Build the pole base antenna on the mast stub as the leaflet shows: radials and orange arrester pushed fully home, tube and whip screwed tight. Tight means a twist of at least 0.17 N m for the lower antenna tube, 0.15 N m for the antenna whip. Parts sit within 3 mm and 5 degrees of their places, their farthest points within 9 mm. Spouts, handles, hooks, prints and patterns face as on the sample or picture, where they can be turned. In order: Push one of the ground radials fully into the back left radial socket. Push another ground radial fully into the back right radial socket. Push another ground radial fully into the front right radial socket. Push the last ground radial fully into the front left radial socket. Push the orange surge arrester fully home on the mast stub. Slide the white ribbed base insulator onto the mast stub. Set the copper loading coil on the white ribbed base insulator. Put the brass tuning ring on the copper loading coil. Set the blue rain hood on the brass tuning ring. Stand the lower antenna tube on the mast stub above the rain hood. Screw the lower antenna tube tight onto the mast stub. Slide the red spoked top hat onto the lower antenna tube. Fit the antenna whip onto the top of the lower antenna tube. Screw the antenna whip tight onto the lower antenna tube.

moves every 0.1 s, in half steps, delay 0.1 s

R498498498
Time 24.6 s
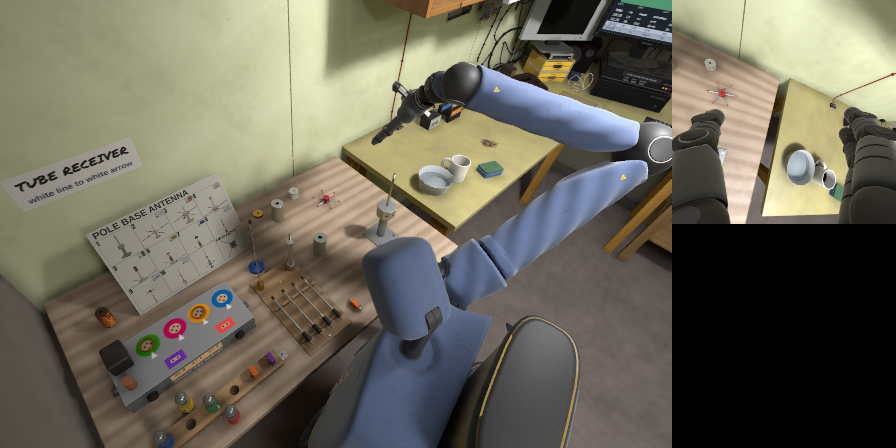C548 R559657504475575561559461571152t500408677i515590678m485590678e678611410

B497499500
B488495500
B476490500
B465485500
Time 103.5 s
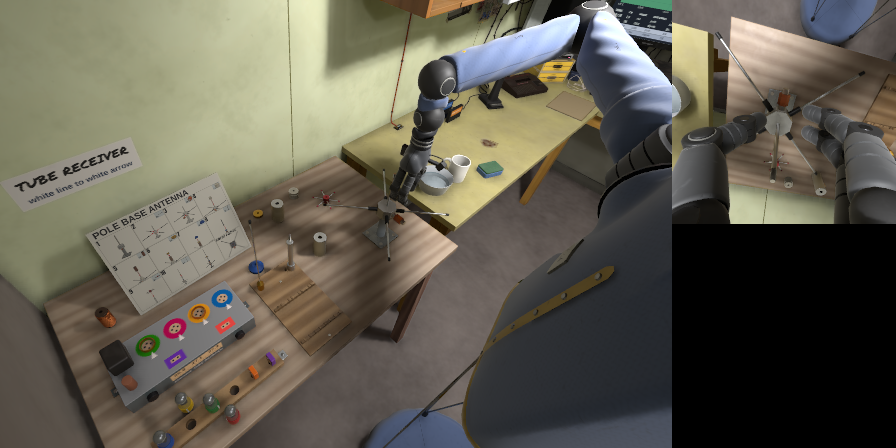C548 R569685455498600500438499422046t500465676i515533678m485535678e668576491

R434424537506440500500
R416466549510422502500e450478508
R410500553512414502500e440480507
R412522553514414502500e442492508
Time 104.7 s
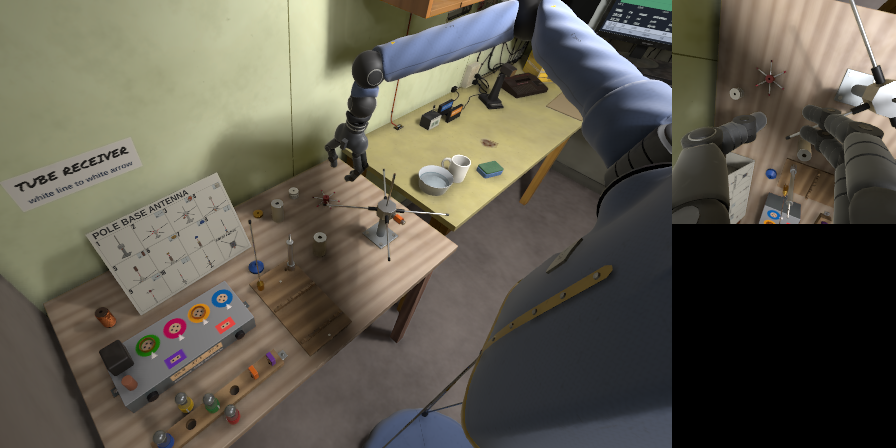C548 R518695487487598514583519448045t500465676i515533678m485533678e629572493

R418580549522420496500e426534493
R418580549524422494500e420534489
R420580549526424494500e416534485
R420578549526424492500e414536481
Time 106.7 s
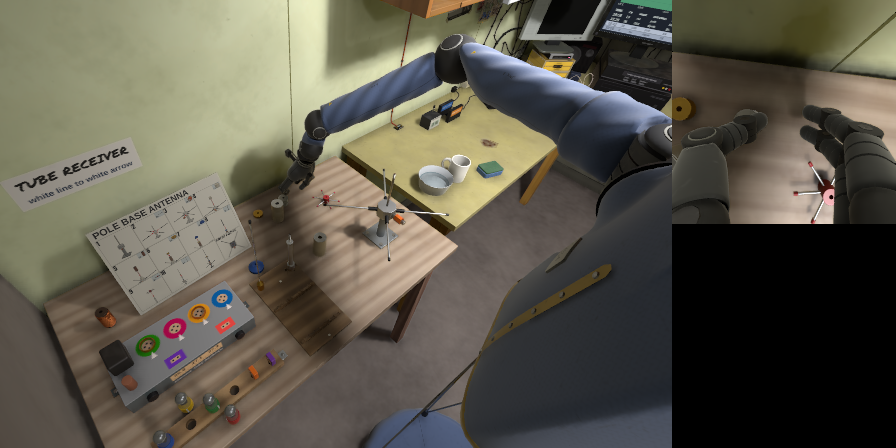C548 R476741513473593526571501571043t500468675i515533678m485533678e589599485

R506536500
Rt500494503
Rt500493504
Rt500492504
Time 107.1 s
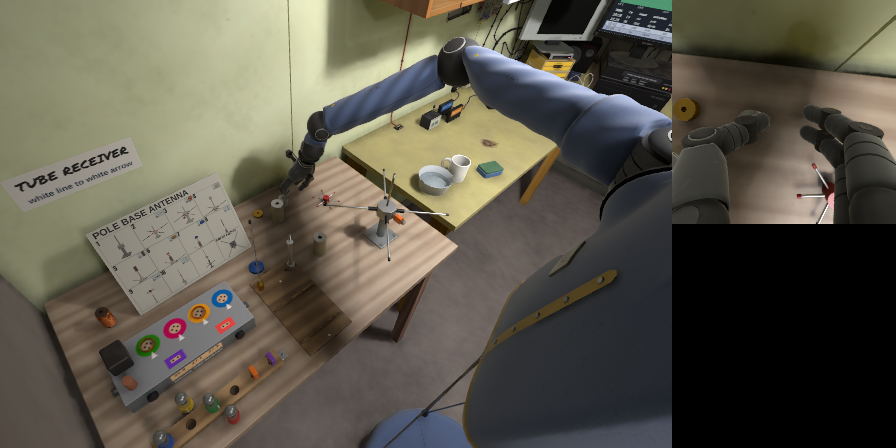C548 R475742513471592525571503571041t500470674i515533678m485533678e590601485

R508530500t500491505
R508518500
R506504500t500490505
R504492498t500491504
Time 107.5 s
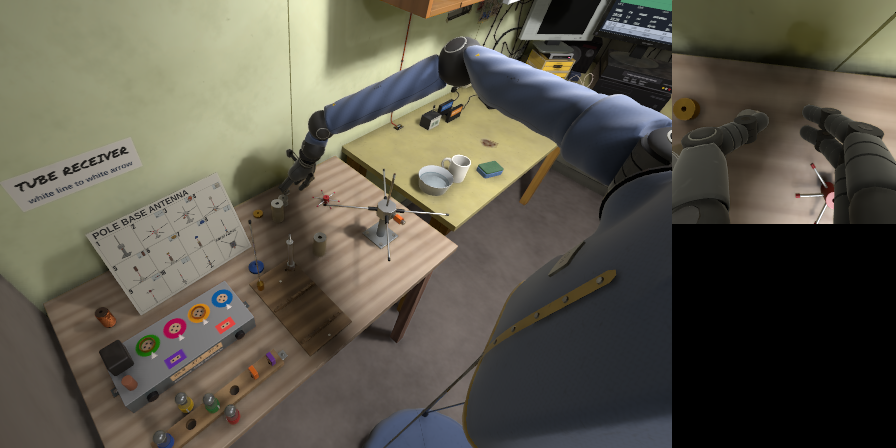C548 R476741513470592524571504571044t500467676i515533678m485533678e591601486

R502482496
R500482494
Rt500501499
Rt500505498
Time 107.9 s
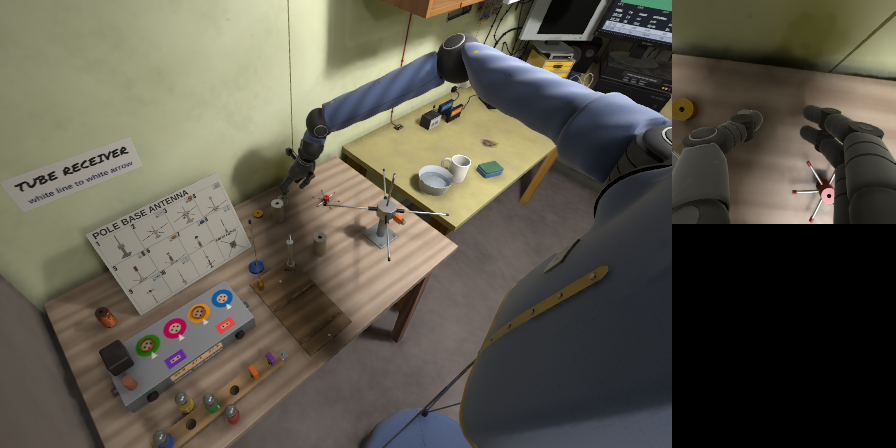C548 R476740514473593526571501571052t500459680i515533678m485533678e591598486

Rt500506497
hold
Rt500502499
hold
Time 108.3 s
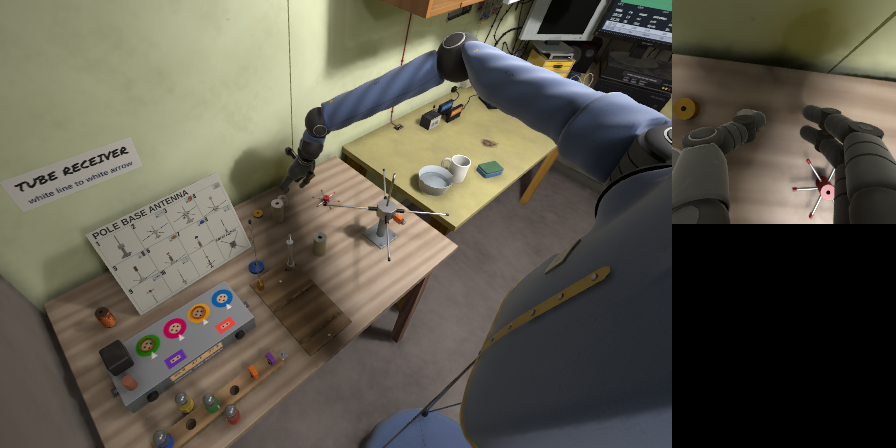C548 R476739513473593527571500571046t500465677i515533678m485533678e591598486

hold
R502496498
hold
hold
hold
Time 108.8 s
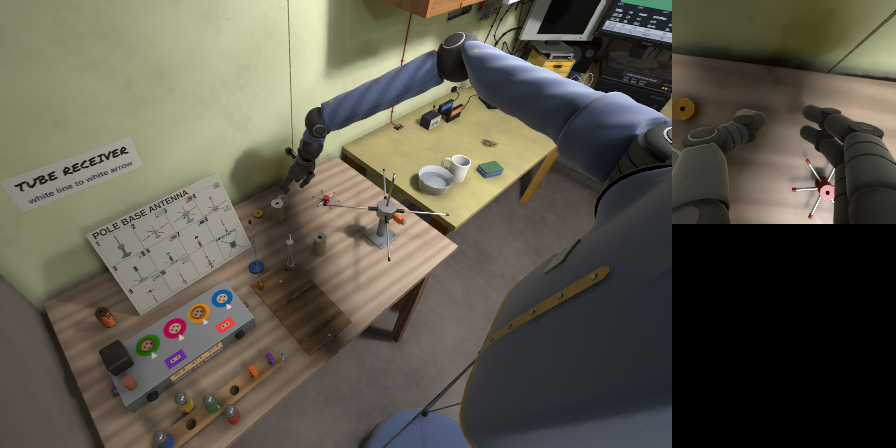C548 R477739513474593527571500571046t500465677i515533678m485533678e591598486

R486488482500516500500
R470478466498534500500
R460474456500546498500
R458478454502550498500
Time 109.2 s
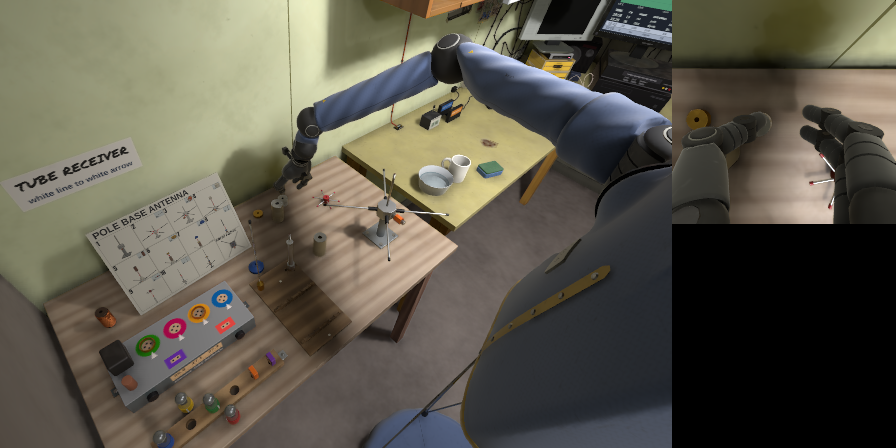C548 R473736509478593530582501558046t500465677i515533678m485533678e586598484

R464486460502542500500
R476494472502530500500
R490496486502516500500
hold
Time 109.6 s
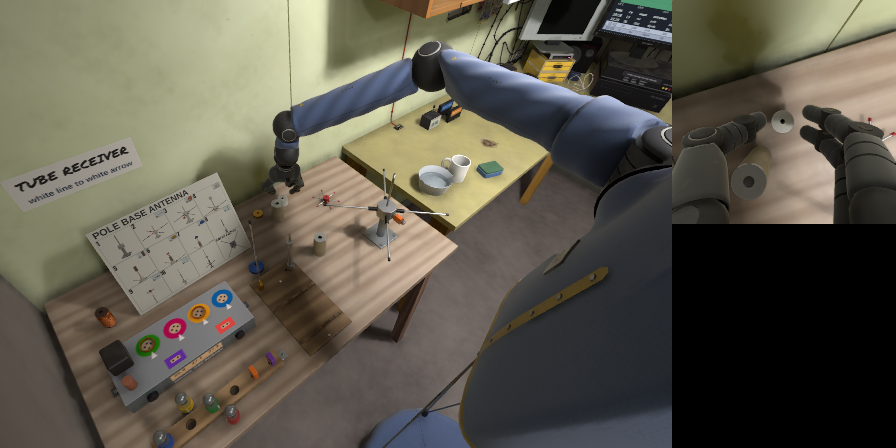C548 R466735502488593535594500533046t500465677i515533678m485533678e574601478

hold
hold
hold
hold
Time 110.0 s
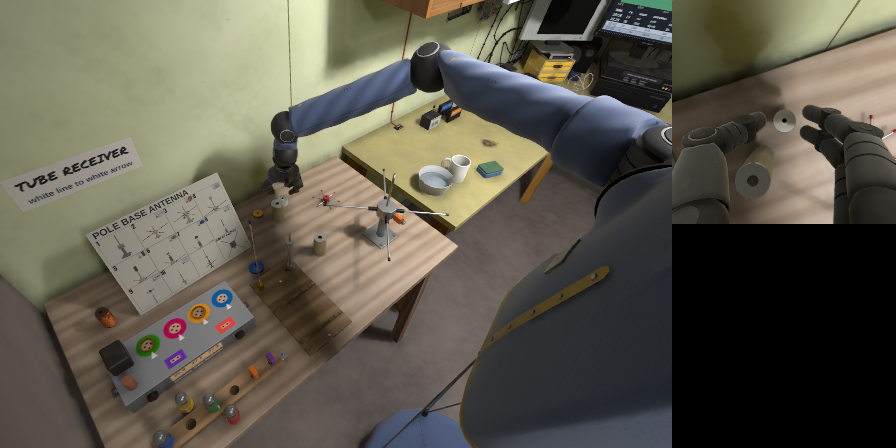C548 R466734502488593535595500533046t500465677i515533678m485533678e572602477

hold
R500496496
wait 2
R500496498
hold
R502504498
R502520496
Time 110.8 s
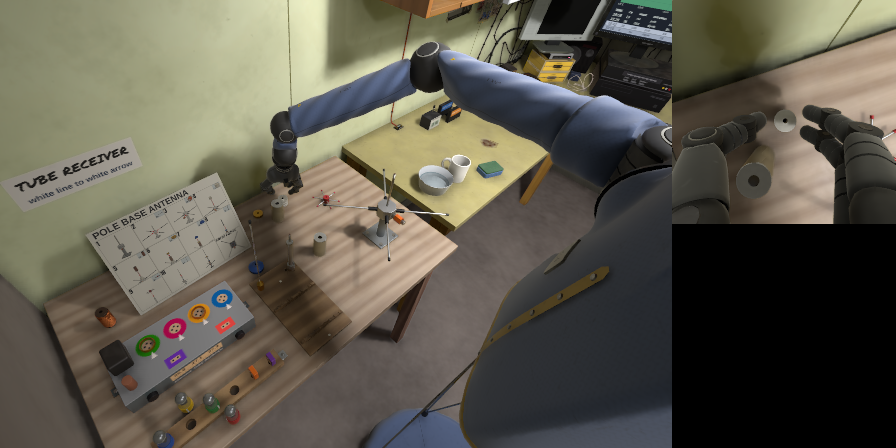C548 R466734502488593536595500533046t500465677i515533678m485533678e572602477

R502534496
R502540498
R502540496
R502530496
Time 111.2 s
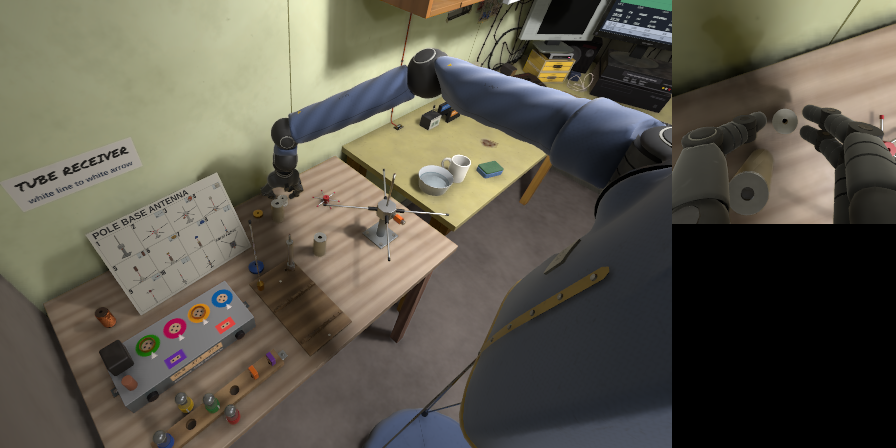C548 R466741502488593535595500532046t500465677i515533678m485533678e571606476

R500514496
R502504496
hold
hold
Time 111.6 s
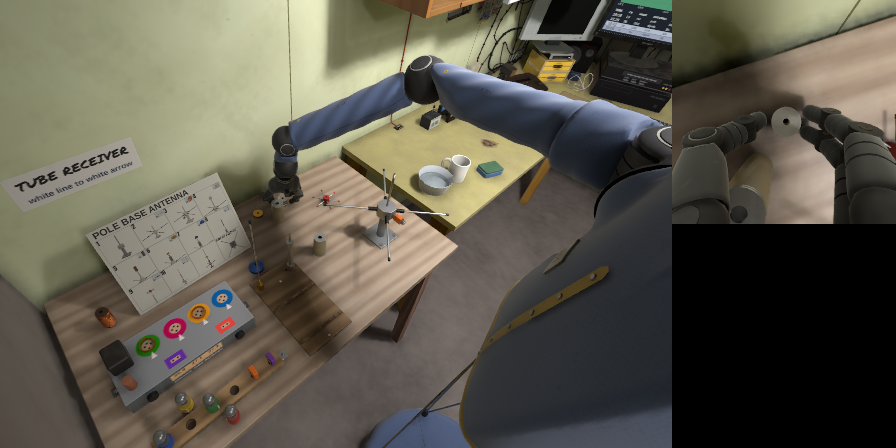C548 R466746502488593536595500533046t500465677i515533678m485533678e570609475

hold
Rt500508500i500492500m500492500
Rt500512500i500488500m500488500
Rt500512500i500488500m500488500
R500496498t500505500
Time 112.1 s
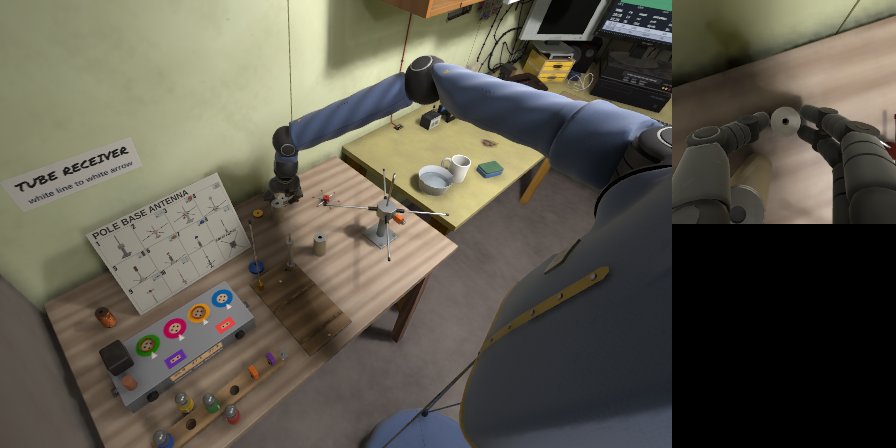C548 R466746502488593536595500533033t500472677i515528678m485527678e570609475

Rt500503499i500499499m500499499
Rt500506497i500497498m500497498
Rt500509496i500495497m500495497
hold
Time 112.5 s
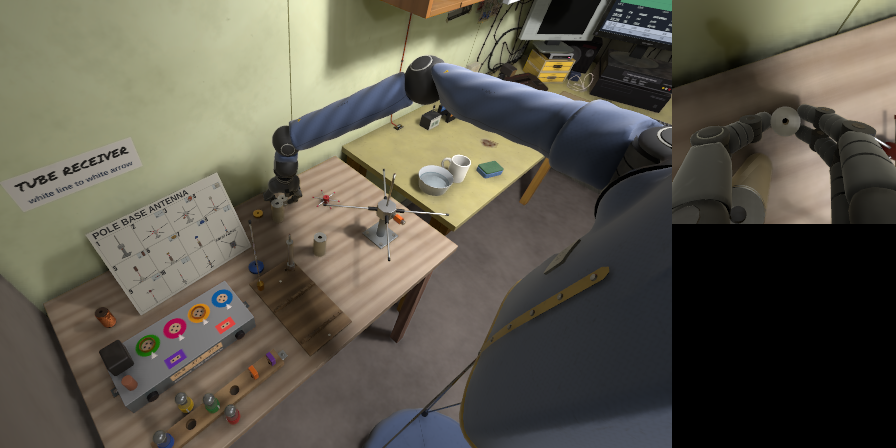C548 R466746502488593535595500533031t500473677i515526678m485526678e570609475

Rt500509497i500493498m500493498
Rt500508498
hold
hold
R502466496
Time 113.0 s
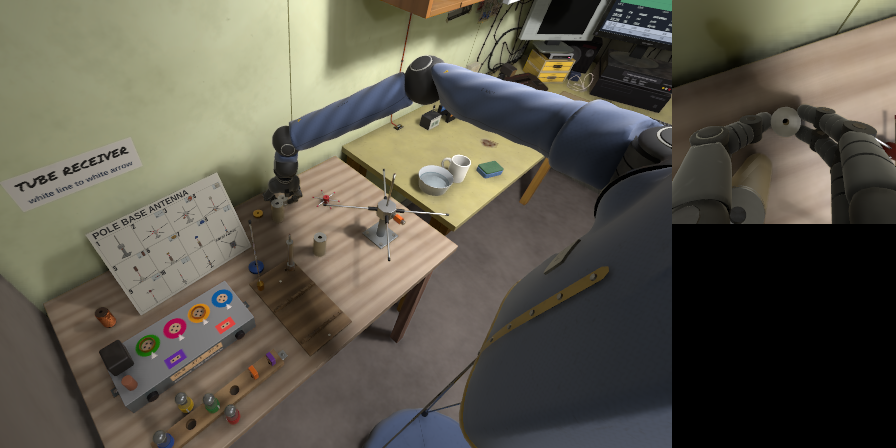C548 R466746502488593536595500533030t500473676i515526678m485526678e570609475

R508434494e510460512
R526408488500496500500
R548396480498494498500
R574398475498490498500
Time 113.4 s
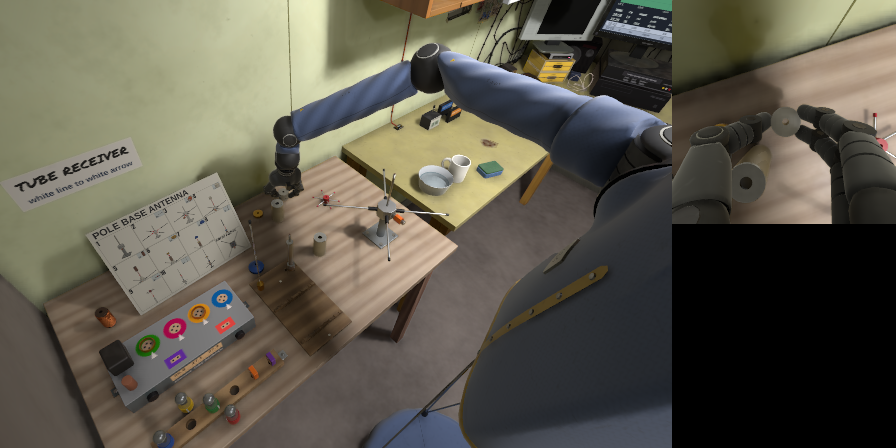C548 R469735501487593536594500534030t500473677i515526678m485526678e575601478

R590408469498488498500
R598420465498488498500
R600426463498486498500
R604426463498486498500
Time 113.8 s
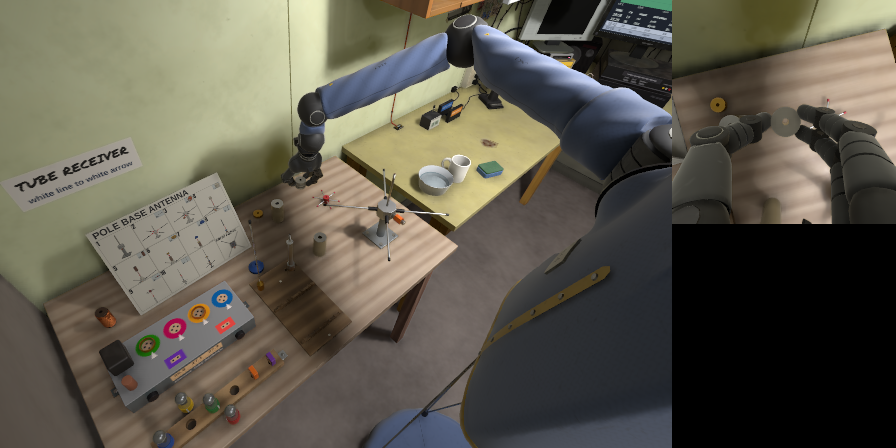C548 R487715495484593534591500542030t500473677i515526678m485526678e595587488

R602426463498486498500e602460523
R602426463498486496500e600456515
R602426461498486496500
R606428461498486498500
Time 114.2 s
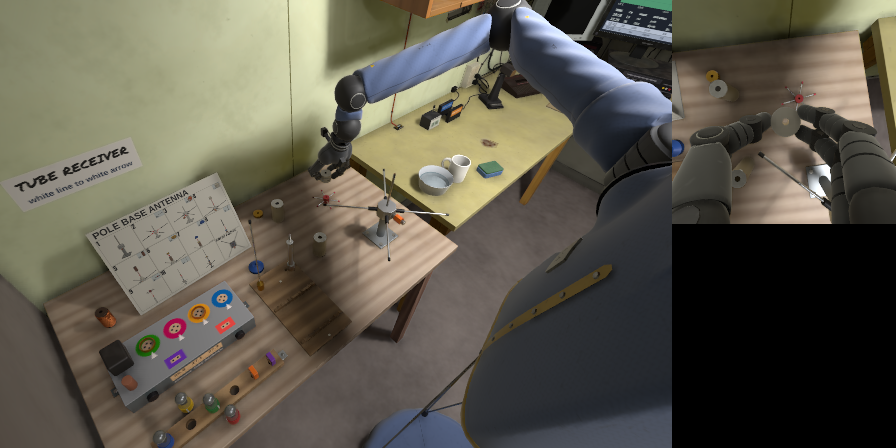C548 R509699488481593532586500551030t500473677i515526678m485526678e619577493

R604426463500488498500
R602428463500488496500
R600426463498486496500e616480491
R592434465498486498500e614488487
